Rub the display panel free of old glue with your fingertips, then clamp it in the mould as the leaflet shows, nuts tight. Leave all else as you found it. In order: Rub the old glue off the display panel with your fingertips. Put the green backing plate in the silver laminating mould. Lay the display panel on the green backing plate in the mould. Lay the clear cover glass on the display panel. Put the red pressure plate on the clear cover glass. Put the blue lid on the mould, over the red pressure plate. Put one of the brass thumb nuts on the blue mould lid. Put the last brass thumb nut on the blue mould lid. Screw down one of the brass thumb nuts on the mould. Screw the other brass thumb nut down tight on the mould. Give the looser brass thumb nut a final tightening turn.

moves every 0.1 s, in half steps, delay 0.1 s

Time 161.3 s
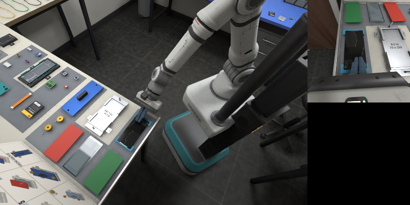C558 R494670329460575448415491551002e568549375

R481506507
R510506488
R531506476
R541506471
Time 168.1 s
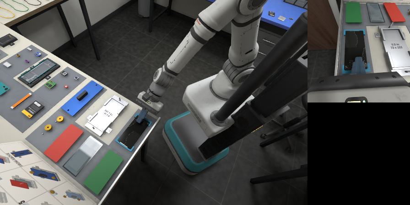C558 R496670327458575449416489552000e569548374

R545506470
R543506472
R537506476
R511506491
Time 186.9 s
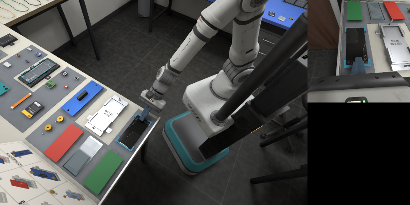C558 R499670330458575449416489552000e571547375

R545506472
R542506473
R516506488
R488506505
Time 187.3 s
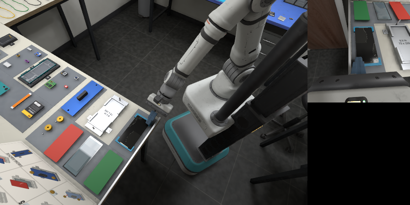C558 R507670326458575449416488552000e575546373

R469506518
R457506522
R455506522
R453506523
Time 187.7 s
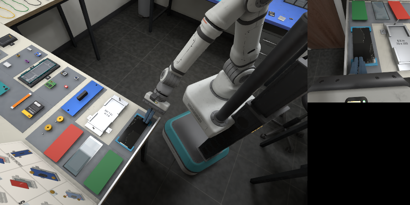C558 R502670328460575448415490552002e573547374

R452506525
R452506525
R452506525
R457506522
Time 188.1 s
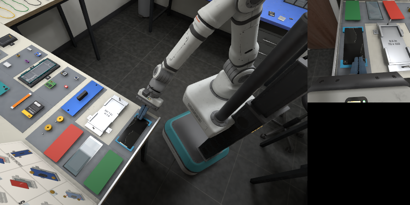C558 R495670333460576448415491551002e569548376

R484506505
R510506488
R528504479
R540504473
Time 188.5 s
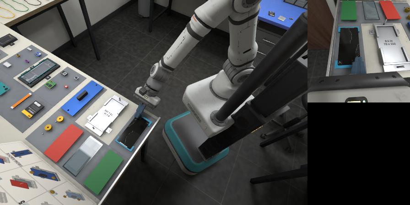C558 R493670334459575449415490552000e567549377

R541506471
R543506472
R545506472
R545506472
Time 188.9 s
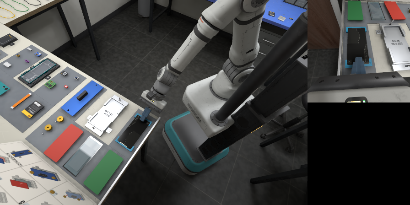C558 R500670329458575449416489552000e571547375

R540506473
R535506475
R514506488
R491506503
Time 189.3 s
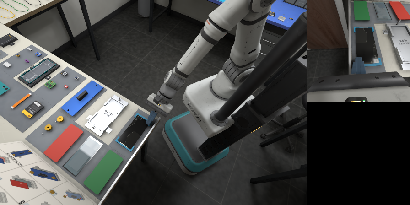C558 R507670325458575449416488552000e575546373

R472506514
R461506523
R457506524
R455506523
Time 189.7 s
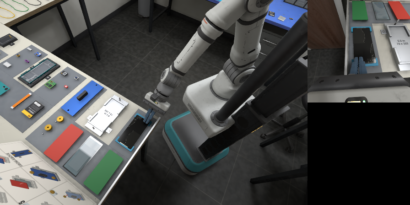C558 R503670328460575448415490551002e573547374

R453506523
R453506523
R448506525
R452506525
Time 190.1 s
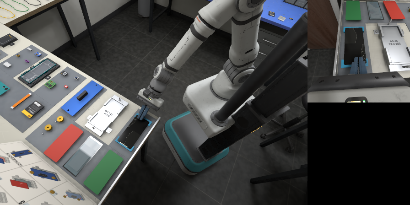C558 R496670333460576448415491551002e569548376

R476506509
R502506492
R523506480
R533506475
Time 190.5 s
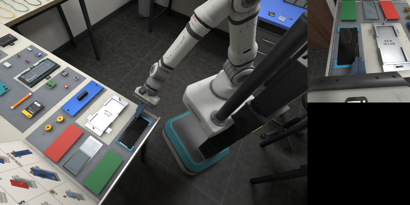C558 R493670334459575448415490552000e567549377

R536506472
R540506473
R543506472
R540506473
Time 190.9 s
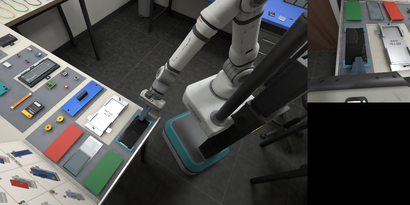C558 R499670330458575449416488553000e571547375

R539506475
R538506474
R529506482
hold
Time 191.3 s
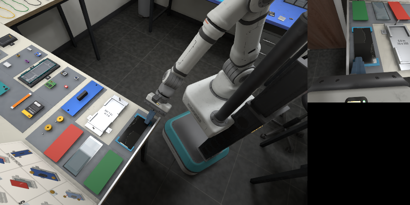C558 R505670326458575449416488553000e574546373

hold
hold
R501500498
R494494498
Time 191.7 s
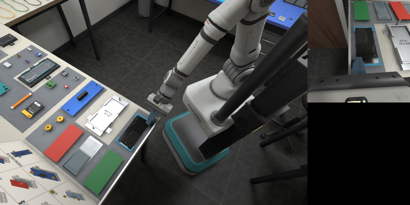C558 R506670326458575449416489552000e575546373

R477492493497498495500
R460490487492500491500
R455496484492500487500
R457498482492500487500
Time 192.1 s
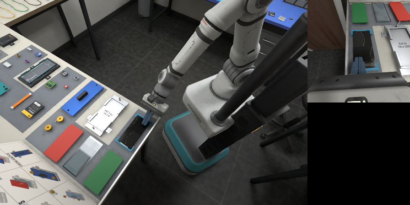C558 R501669324462576447415494552000e573547373

R458498480492500487500
R457500482492500487500
R455498484491500489500
R456500486493500489500
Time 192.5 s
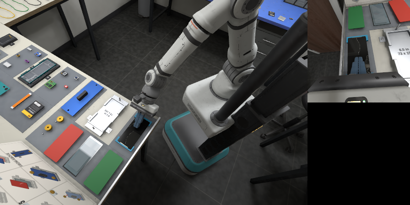C558 R492669321470576442415505552000e566550372

R469502492
R487508496499500497500
R500508500
R497508501
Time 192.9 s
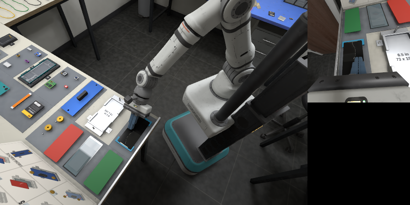C558 R487670319473576440415510551000e560554372

R479506512
R469504519
R500506500
R536506478
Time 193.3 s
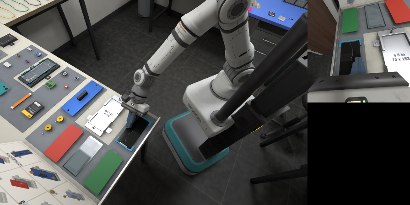C558 R484670321473575440415510551000e558555373

R518506489
R475506513
R486504506
R526506485
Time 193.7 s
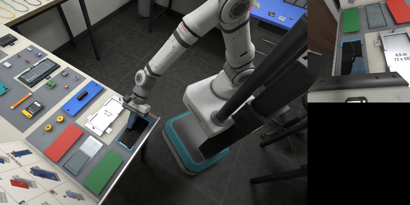C558 R484670321473575440415510551000e559555372

R513504492
R474506515
R485506508
R526506485
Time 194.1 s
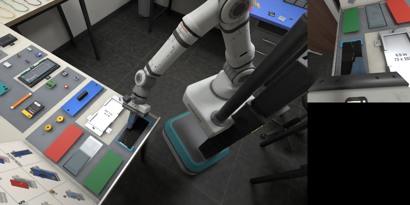C558 R485670321473575440415510551000e559555372

R513504492
R474506515
R486506506
R526506483
